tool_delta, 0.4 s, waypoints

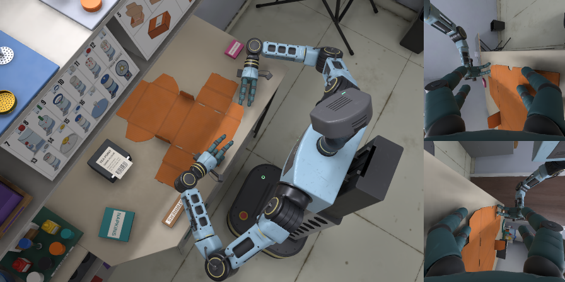R 208 1431 679, -14 27 -95, -4 -96 -26, 88, tips 19 -52 131, 19 52 131, -19 52 131, -19 -52 132. L 110 1424 472, 62 35 70, -24 94 -26, 89, tips 19 52 131, 19 -53 131, -19 -53 131, -19 50 132. Base. Camera 1491, 5 94 33, 100 -5 0

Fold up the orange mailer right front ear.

R496528504500500500502t500498499i500501500m500501500r500498500 L500505502501501500510t499509498i500500500m500500500r500522494 B500500500
